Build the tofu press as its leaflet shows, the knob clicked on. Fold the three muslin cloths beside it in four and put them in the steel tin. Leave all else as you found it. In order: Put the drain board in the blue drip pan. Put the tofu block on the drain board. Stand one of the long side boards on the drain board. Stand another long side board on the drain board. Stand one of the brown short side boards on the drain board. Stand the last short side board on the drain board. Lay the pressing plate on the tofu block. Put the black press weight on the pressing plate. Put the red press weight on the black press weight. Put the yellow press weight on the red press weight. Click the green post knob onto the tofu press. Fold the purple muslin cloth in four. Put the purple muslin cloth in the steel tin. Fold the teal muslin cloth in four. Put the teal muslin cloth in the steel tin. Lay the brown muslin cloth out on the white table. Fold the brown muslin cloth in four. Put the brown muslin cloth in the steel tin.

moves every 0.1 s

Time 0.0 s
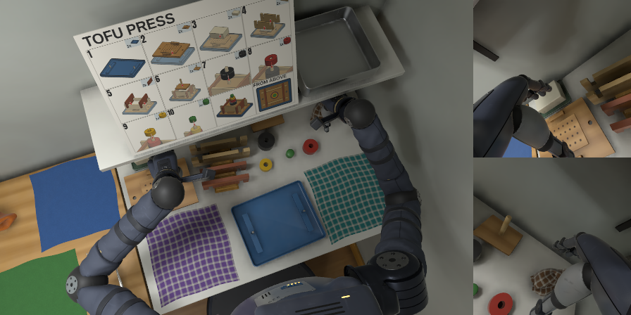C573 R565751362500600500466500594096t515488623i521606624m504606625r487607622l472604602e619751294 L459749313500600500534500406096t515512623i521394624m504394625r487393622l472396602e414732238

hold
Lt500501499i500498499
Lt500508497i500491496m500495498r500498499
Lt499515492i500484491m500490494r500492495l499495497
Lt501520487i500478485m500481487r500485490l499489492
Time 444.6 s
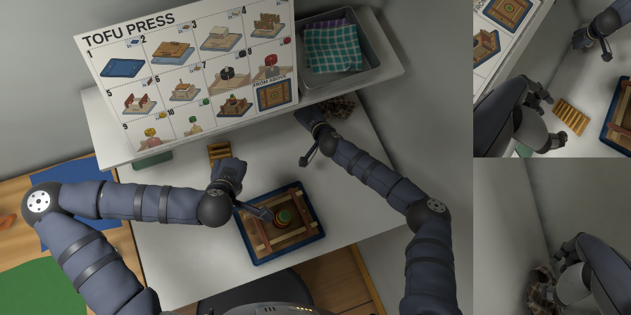C573 R562782372530582549427486567020t515522624i515571625m506543574r490540566l479539560e615713277 L502722299500600500474500403032t515486624i515421625m506456574r490460566l479461560e414671274

R492507501500500485500
R494507500500500487500
R495505501500500490500
R498502501500500494500
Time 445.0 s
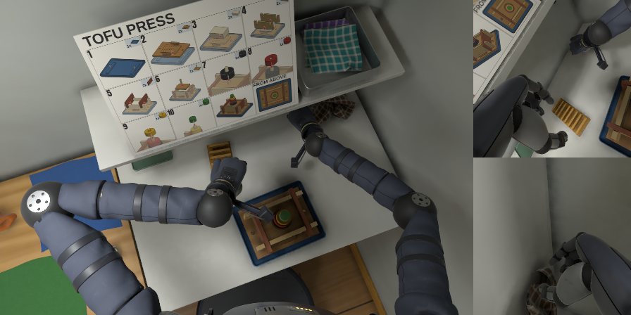C573 R559784372543576549425499567020t515522624i515571625m506543574r490540566l479539560e608713280 L502722299500600500474500403032t515486624i515421625m506456574r490460566l479461560e414671274

hold
hold
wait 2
R499502502
R498504505
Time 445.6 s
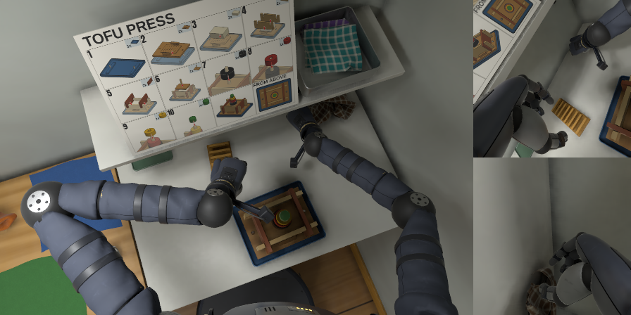C573 R560784373544575549425500567020t515522624i515571625m506543574r490540566l479539560e606713280 L502722299500600500474500403032t515486624i515421625m506456574r490460566l479461560e414671274

R498505506
R498505506
R499505506
R498505506
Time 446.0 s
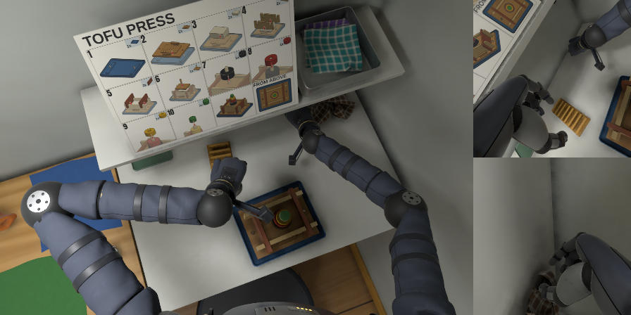C573 R559786375544575549425500567020t515522624i515571625m506543574r490540566l479539560e602713281 L502722299500600500474500403032t515486624i515421625m506456574r490460566l479461560e414671274

R498505506
R498504506
R498504507
R499503507
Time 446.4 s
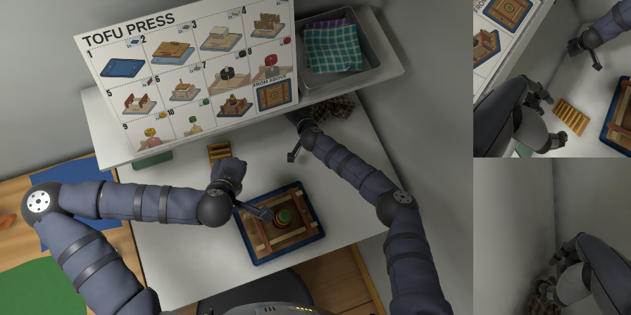C573 R558789378544575549425500567020t515522624i515571625m506543574r490540566l479539560e597714282 L502722299500600500474500403032t515486624i515421625m506456574r490460566l479461560e414671274

R498503506
R499503506
hold
hold
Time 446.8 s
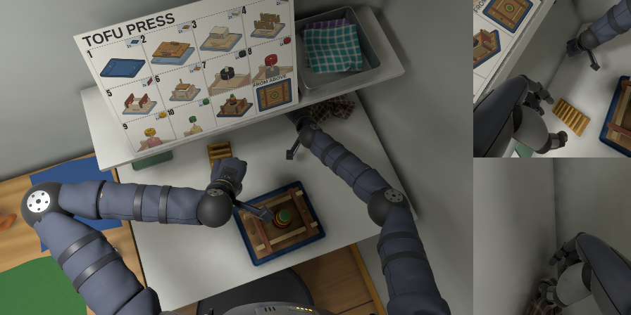C573 R558790380544575549425500567020t515522624i515571625m506543574r490540566l479539560e593714282 L502722299500600500474500403032t515486624i515421625m506456574r490460566l479461560e414671274

R500499500
hold
Rt501503500i500497500
R501500499t501504499i500496499m500500499l500500499
R502500498t501503500i500497500m499500500l501500500
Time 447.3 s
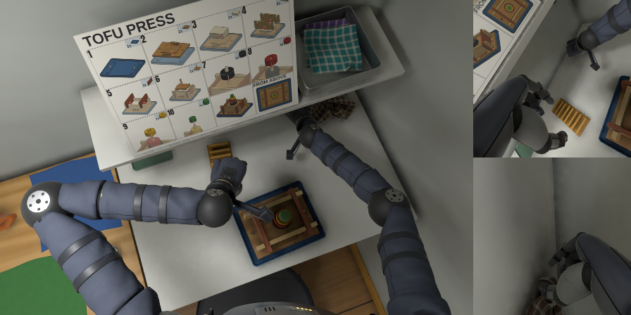C573 R558790380544575549425500567016t515524624i515569625m506543574r490540566l479539560e593714282 L502722299500600500474500403032t515486624i515421625m506456574r490460566l479461560e414671274

R503500498t500501500i500499500m499500500
R503500498t500504499i500496499m500500499r500500499l500500499
R503500498t500503500i500496500m501500500r499500500l499500500
R503500498r499500500l500500501
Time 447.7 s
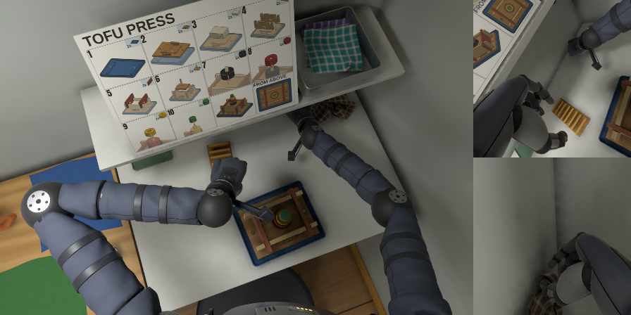C573 R559790379544575549425500567011t515528624i516565625m506543573r490540566l478539559e595714282 L502722299500600500474500403032t515486624i515421625m506456574r490460566l479461560e414671274

Rt500502501m500500501r500500501l500500501
R501500499t500506500i500496500
R502500500t500503500
Rt500504500i500496500
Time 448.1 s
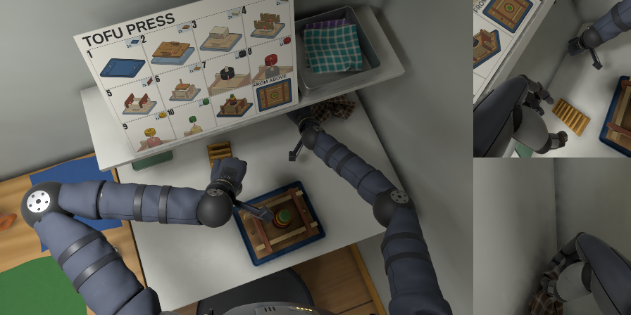C573 R560790379544575549425500567005t515532624i516561625m506543574r490540566l478539560e596714282 L502722299500600500474500403032t515486624i515421625m506456574r490460566l479461560e414671274

R502500501t499503500i500496500
Ri500496500
Rt500504500i501496500
Ri500496500
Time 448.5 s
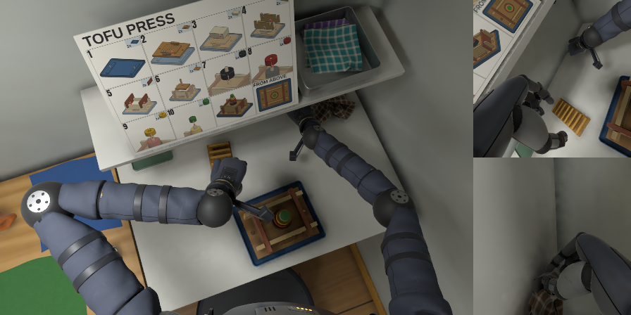C573 R560790380544575549425500567000t515536624i516557625m506543574r490540566l478539560e596714282 L502722299500600500474500403032t515486624i515421625m506456574r490460566l479461560e414671274

Rt500504500i500496500
Rt500504500i500495500
Rt500504500i501495500
Rt500504500i501495499
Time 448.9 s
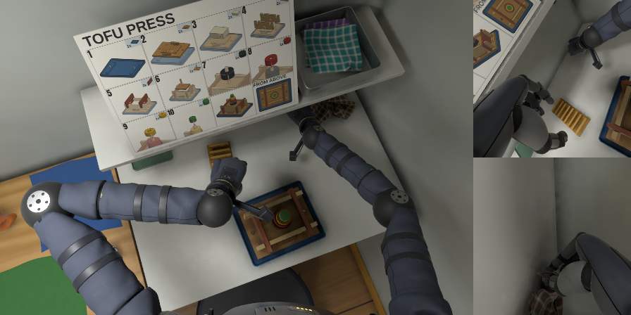C573 R560790380544575549425500567000t515539625i516553626m506543574r490540566l478539560e596714282 L502722299500600500474500403032t515486624i515421625m506456574r490460566l479461560e414671274

Rt500505500i501494498
Rt500506500
Rt500507500i500498500
R501498499499501501500t501506498i501495499r500500499l501500499
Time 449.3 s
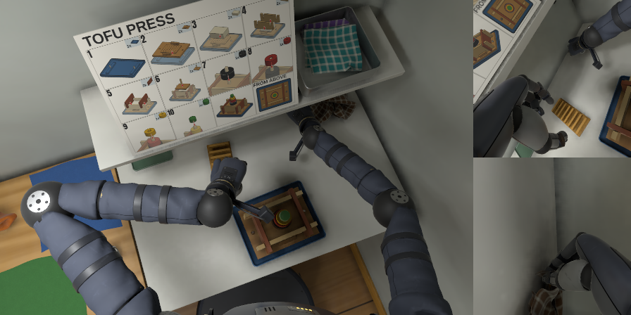C573 R560790380544575549425500567000t515540626i516553626m506543574r490540566l478539560e596714282 L502722299500600500474500403032t515486624i515421625m506456574r490460566l479461560e414671274

R501495498t501511495i502488496m500500497r500500497l501500498
R503492497498502502500t502518494i503481493l501500497
R504489495498503502500m500500497r500500497
R504487493497504503500m500500497r500500497l501500497
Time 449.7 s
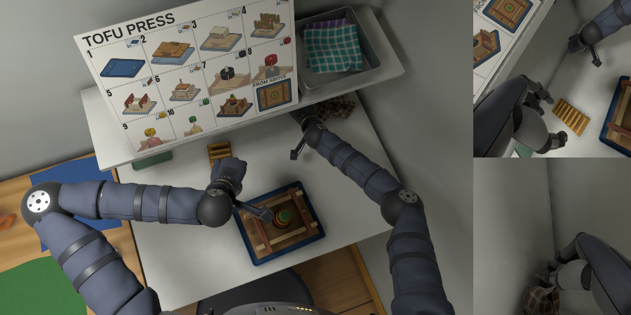C573 R561787378543577546427500569000t517541626i521551626m506543571r490540564l479539557e600713282 L502722299500600500474500403032t515486624i515421625m506456574r490460566l479461560e414671274

R505486491497504504500m500500497r500500497e519490501
R506486489497504505500m500500497r500500497l501500498
R507486488497504506500m500500497r500500497l500500498
R507487487498504506500m500500497l500500498
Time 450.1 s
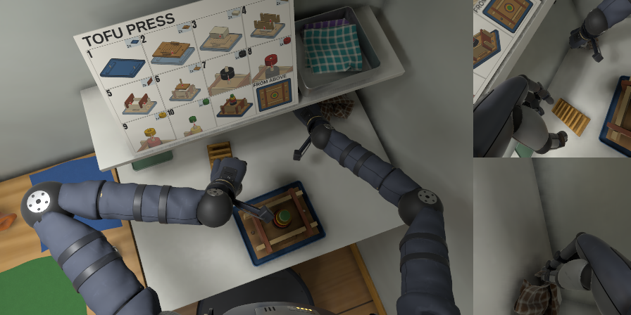C573 R564780373539583540432497574000t518541626i522551626m506543567r490540560l479539554e609709281 L502722299500600500474500403032t515486624i515421625m506456574r490460566l479461560e414671274

R508488486499504506500m500500497r500501497l500500498
R508489485499505507500m500500497l500501498
R508489485499505507500m500501498
R508489485499504507500t499519493m500501498r499501499
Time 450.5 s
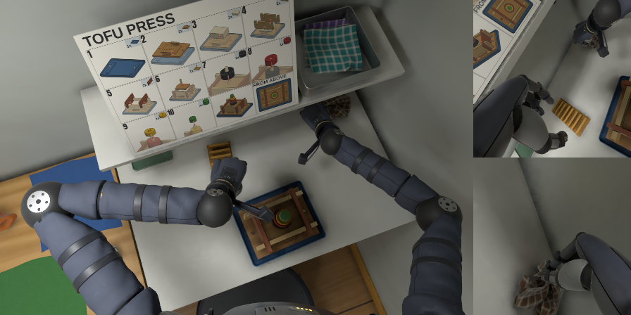C573 R567775366533587536438491578000t518541626i522551626m506544564r490541557l479540552e619709277 L502722299500600500474500403032t515486624i515421625m506456574r490460566l479461560e414671274

R508489486498504507500m500501499l500501499
R508490486498505507500m500501499r500501499
R508490485499504507500r500501499l500501499
R508489485499504507500r500502499
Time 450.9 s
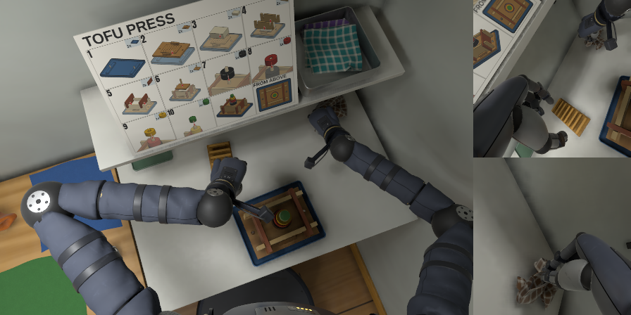C573 R570771360526591533444487582000t518541626i522551626m506545563r490542556l478541551e627708272 L502722299500600500474500403032t515486624i515421625m506456574r490460566l479461560e414671274

R508488485499505507500l500501500
R508490485499505507500
R509490486499504507500
R508489486499504507500
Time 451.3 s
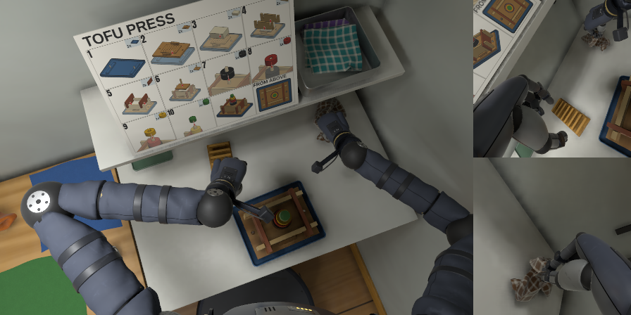C573 R573766353518594530451482585000t517541626i522550626m506545563r490543556l478542551e635707267 L502722299500600500474500403032t515486624i515421625m506456574r490460566l479461560e414671274

R507490486499504507500
R506492488499503506500e512494491
R506492490499503505500
R505494492499502504500
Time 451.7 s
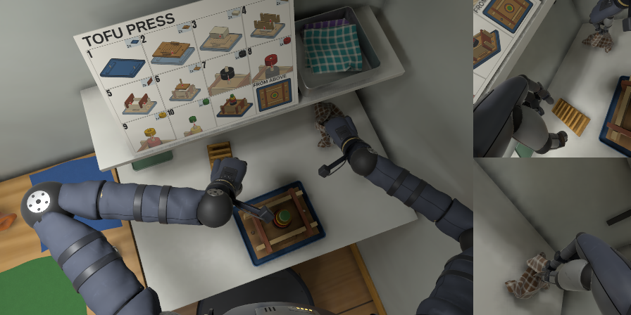C573 R576763348512595528457479588000t517541626i522550626m506545563r490543556l478542551e640705262 L502722299500600500474500403032t515486624i515421625m506456574r490460566l479461560e414671274

R503496494499502503500
hold
R500499499
hold
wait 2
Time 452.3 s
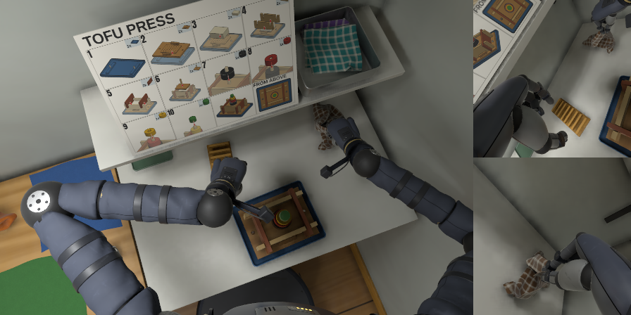C573 R576762347510596527459479589000t517541626i522550626m506545563r490543556l478542551e642705261 L502722299500600500474500403032t515486624i515421625m506456574r490460566l479461560e414671274

R499497498
R497494496501501500500
R495491495501503500500
R494489493501503501500
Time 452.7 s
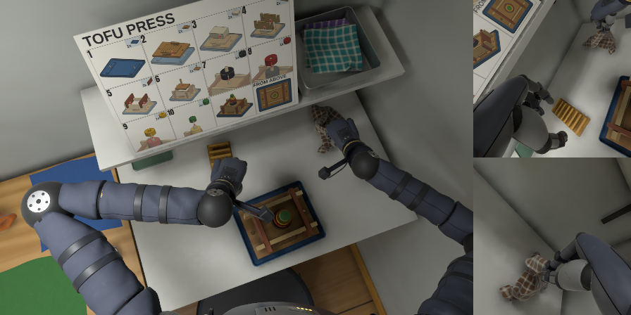C573 R575759345511595528461478589000t517541626i522550626m506545563r490543556l478542551e642705261 L502722299500600500474500403032t515486624i515421625m506456574r490460566l479461560e414671274

R493486492501503501500
R492484490501504500500
R490481488502505500500
R488478487502506501500
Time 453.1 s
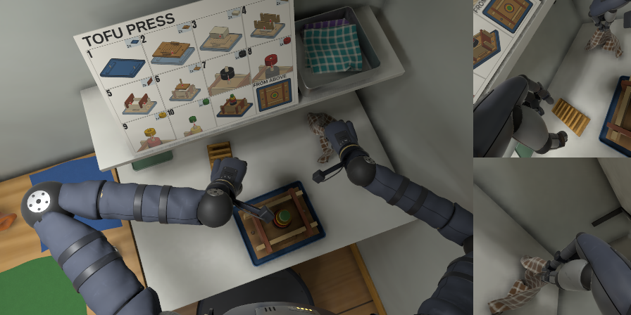C573 R572753342511595529466476591000t517541626i522550626m506545563r490543556l478542551e642705260 L502722299500600500474500403032t515486624i515421625m506456574r490460566l479461560e414671274

R487476487502506501500
R487474487502505501500
R487473488502504501500e496496508
R488473489502504501500e496494509
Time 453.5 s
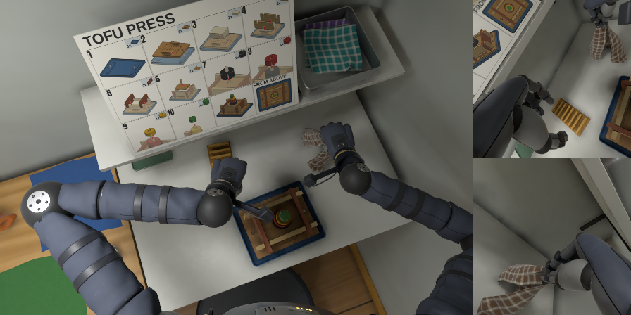C573 R566740336512594532474472592000t517541626i522550626m506545563r490543556l478542551e640705263 L502722299500600500474500403032t515486624i515421625m506456574r490460566l479461560e414671274

R489472489502504501500
R489471490502503501500
R489471491502502501500
R490471492503502502500
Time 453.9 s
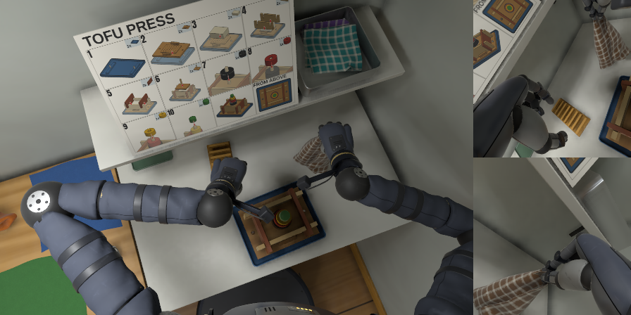C573 R561728331511593535479468592000t517541626i522550626m506545563r490543556l478542551e638703266 L502722299500600500474500403032t515486624i515421625m506456574r490460566l479461560e414671274

R490471492503502502500
R490471493502502502500
R489471493502502501500e491491514
R489470492502502501500e489488515
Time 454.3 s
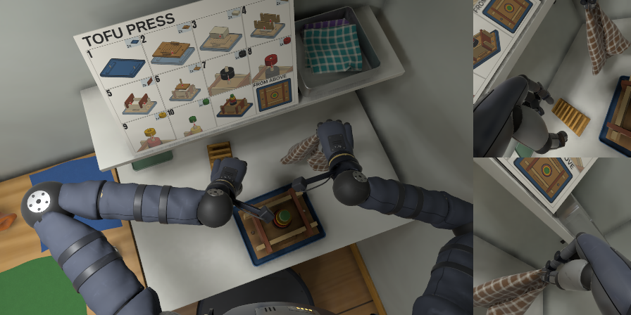C573 R557715328510592538482464592000t517541626i522550626m506545563r490543556l478542551e634700271 L502722299500600500474500403032t515486624i515421625m506456574r490460566l479461560e414671274

R490470492502502502500e489489514
R490471492502502502500e488490514
R490471492502501501500
R490470493502501502500
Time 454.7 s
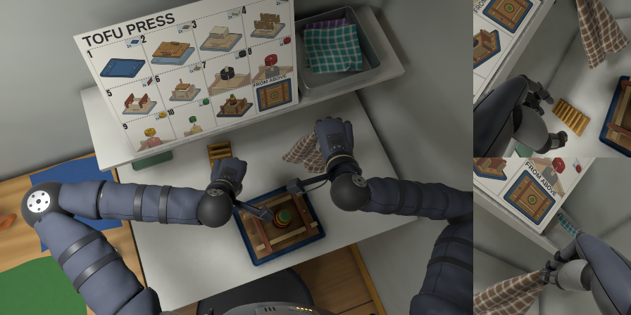C573 R553704325509591540485461591000t517541626i522550626m506545563r490543556l478542551e629695277 L502722299500600500474500403032t515486624i515421625m506456574r490460566l479461560e414671274

R490470493502501502500
R491470492502501502500 L500500500
R492470493501501502500
R492470493501501502500
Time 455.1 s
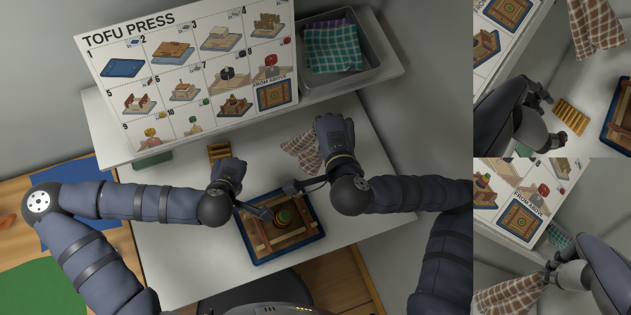C573 R549691322506590542488458590000t517541626i522550626m506545563r490543556l478542551e623690283 L502722299500600500474500403032t515486624i515421625m506456574r490460566l479461560e414671274

R492469494501500502500e489477511
R492469494501500503500e497466508
R493469493501500503500e501459505
R493470493501500503500e501458503
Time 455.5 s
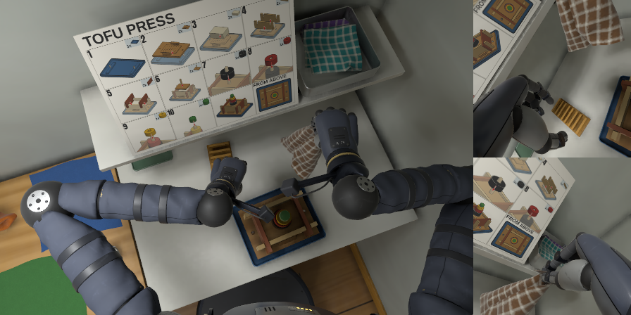C573 R545676319502590544490456589000t517541626i522550626m506545563r490543556l478542551e620677286 L502722299500600500474500403032t515486624i515421625m506456574r490460566l479461560e414671274

R493470493501500503500e501458500
R493470494501500503500e499460498
R493471494501499502500e499463496
R493474495501499502500e498467495
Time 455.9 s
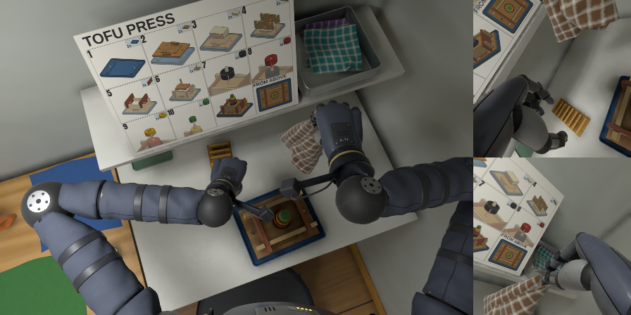C573 R542663317499589546491455589000t517541626i522550626m506545563r490543556l478542551e620660286 L502722299500600500474500403032t515486624i515421625m506456574r490460566l479461560e414671274

R495478495501500502500e500471494
R496481496501500502500e501475493
R497484497e501480494
R497487497500500502500e500484495
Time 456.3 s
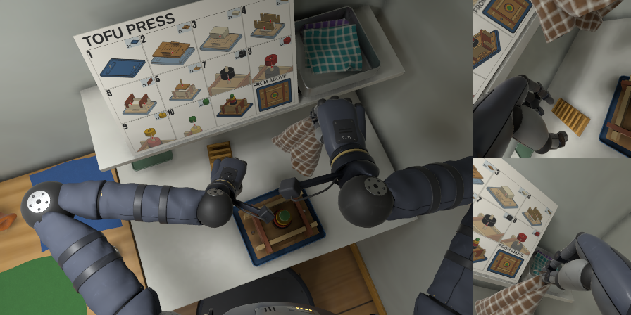C573 R540656315497588547492453588000t517540626i522550626m506545563r490543556l478542551e620649283 L502722299500600500474500403032t515486624i515421625m506456574r490460566l479461560e414671274

R497490498e500487496
R498493499e501490496
Re501494497
R500499499
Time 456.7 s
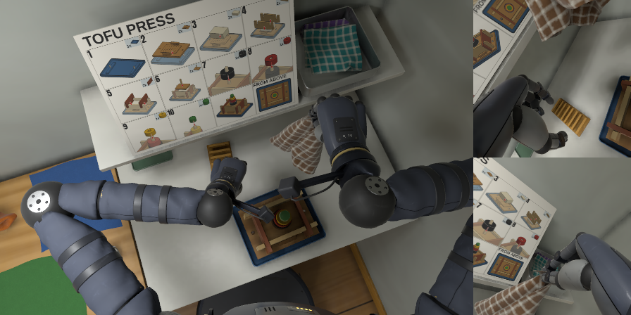C573 R539653315496589546493453588000t517540626i522550626m506545563r490543556l478542551e620644282 L502722299500600500474500403032t515486624i515421625m506456574r490460566l479461560e414671274

hold
hold
hold
B500500493
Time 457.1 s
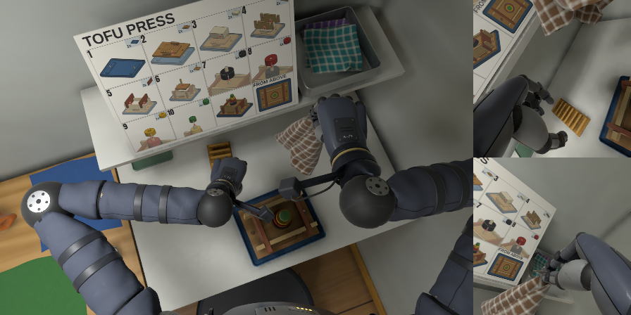C573 R539653315496589546493453588000t517540626i522550626m506545563r490543556l478542551e620644281 L502722299500600500474500403032t515486624i515421625m506456574r490460566l479461560e414671274

B500500477
L501500500 B500500459
R504500500 L503500500 B500500446
B500500442
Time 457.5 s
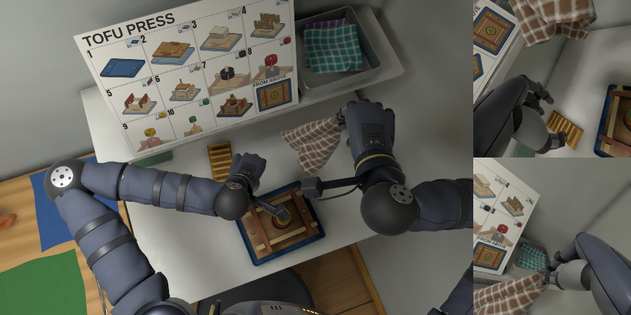C573 R554653312502589547504453588000t517541626i522550626m506545563r490543556l478542551e629644271 L516722301500600500462500407032t515486624i515421625m506456574r490460566l479461560e423671286

L502500500500501500500 B500500447
B500500461
B500500480
B494500495
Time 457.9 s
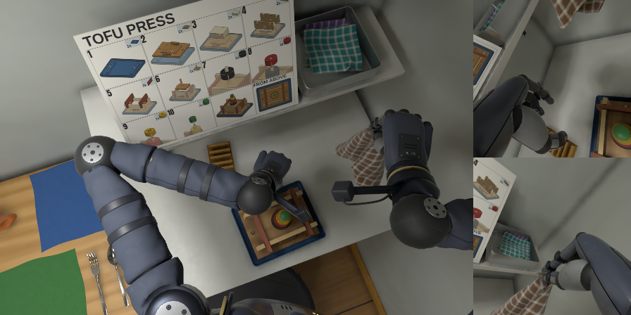C573 R566653309506588546513453588000t515542626i522550625m506545563r490543556l478542551e637644258 L527722302500600500453500412032t515486624i515421625m506456574r490460566l479461560e435671298

R496500501 L497500500500499500500 B482500501
Rt502518494 B467500501
L499497494501500500500 B454500501
B446500500
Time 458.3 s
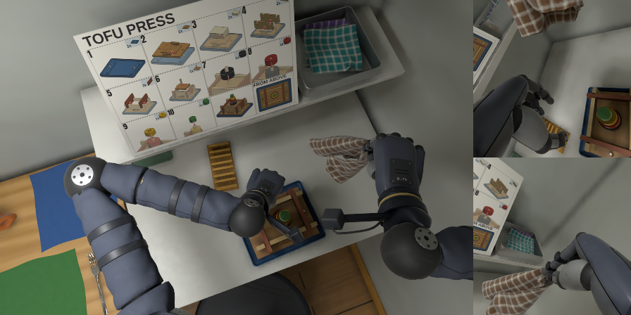C573 R561654295506589546512454588000t510544625i522547625m506545563r490543556l478542551e634644247 L522722288500600499453499412032t515486624i515421625m506456574r490460566l479461560e431671285

Rt506517495i498486494 B444500500
R500499498501500500500 B448500500
B457500500
B469500500
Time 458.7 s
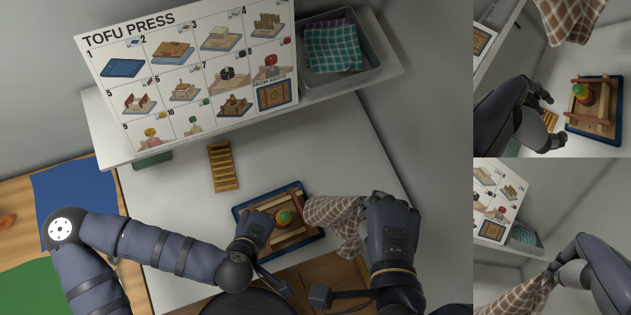C573 R556653273506588547512452587000t506544624i518546624m506546563r490543556l478542551e629644225 L517721266500600500453500412032t515486624i515421625m506456574r490460566l479461560e426671264

Rt510517495 B485500500
B497500505
B501500516
B500500530
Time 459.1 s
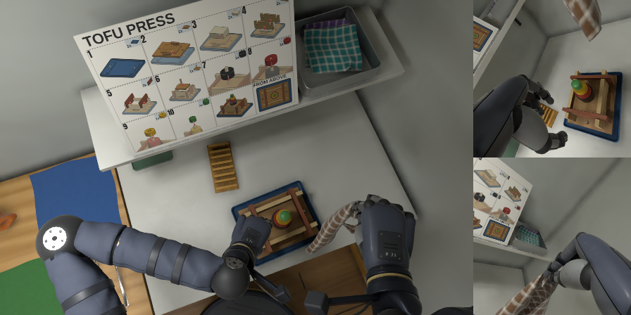C573 R554653272505588547511453588000t506544624i518546624m506546563r490543556l478542551e627644223 L515722265500600500455500411032t515486624i515421625m506456574r490460566l479461560e423671258

R497500500 B500500542
R495498496 L496498497 B500500553
L497499497 B500500562
B500500569
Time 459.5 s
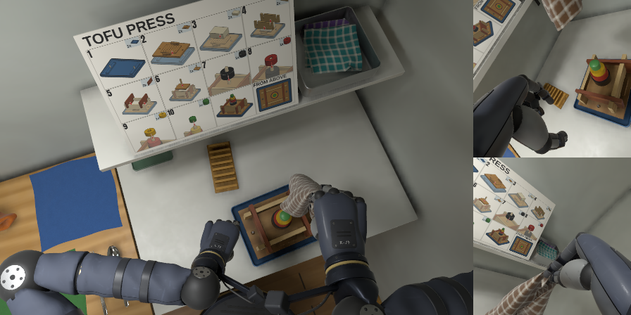C573 R533653276497588547495453588000t506544624i518545624m506546563r490543556l478542551e615644239 L496722262500600500471500404032t515486624i515421625m506456574r490460566l479461560e409671243

R500500502 B500500573
L500500501 B500500576
R499500499500499500500 B500500576
B500500574
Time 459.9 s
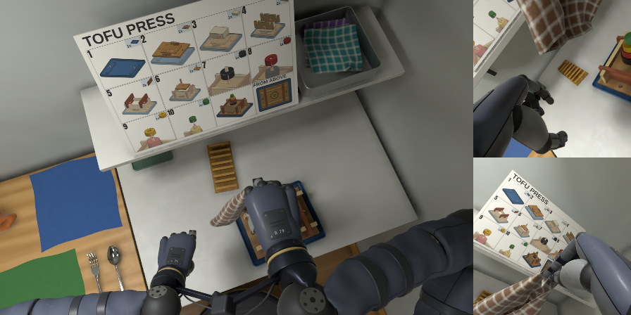C573 R505653277486588545475453585000t506544624i518545624m506546562r490543556l478542551e595644259 L473722255500600500494500400032t515486624i515421625m506456574r490460566l479461560e393671216

B500500570
B500500563
B500500553
R502499501 B500500542
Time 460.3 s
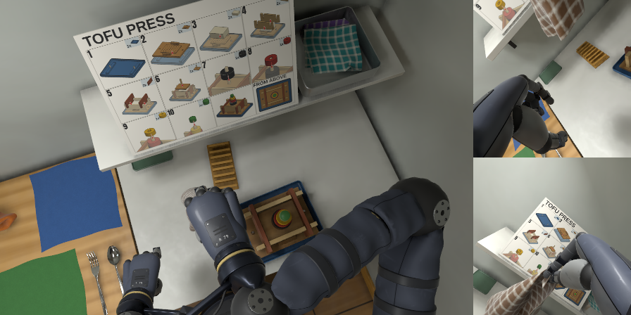C573 R486653274479588542461453579000t506544624i518545623m506546562r490543556l478542551e575644272 L458722246500600500510500400032t515486624i515421625m506456574r490460566l479461560e384671191

R502499500 L502500500 B500500531
B500500518
R502500500
R502500501500501500500
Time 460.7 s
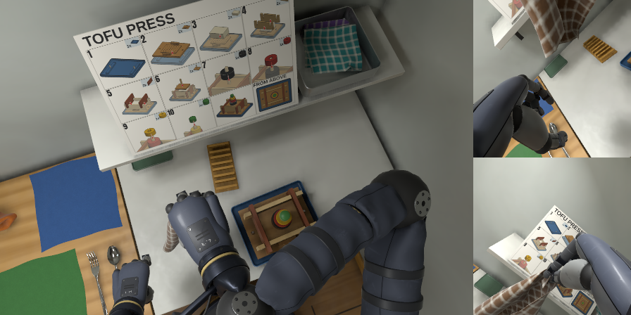C573 R480653271477588541456453577000t506544624i518545623m506546562r490543556l478542551e568644275 L453722242500600500516500401032t515486624i515421625m506456574r490460566l479461560e383671183

R502500501 L501500501
R501500500500500500500
hold
hold
